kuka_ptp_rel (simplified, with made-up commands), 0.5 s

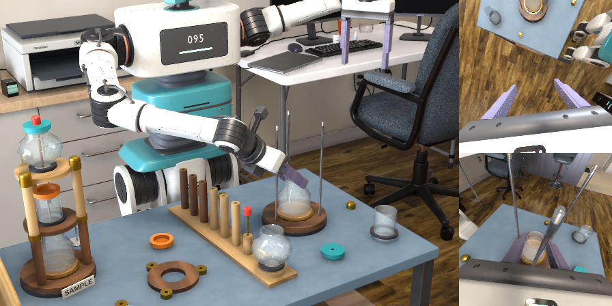R joints 78 18 -85 60 -53 64 -74, 540 57 117, -16 75 -65, 98 21 1, 51. L joints 127 67 -98 98 -71 114 -26, 400 380 329, 0 0 -100, -87 -50 0, 100. Torso joints 392. Base. Camera 1709 -756 779, -81 44 -39, 49 87 -2

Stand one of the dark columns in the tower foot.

R: PTP_REL {A1 0.81, A2 1.65, A3 0.54, A4 0.74, A5 0.38, A6 1.40, A7 0.01}
R: GRIP(58.0)
L: PTP_REL {A1 0.02, A2 -0.01, A3 0.01, A4 0.05, A5 0.02, A6 0.01, A7 0.06}
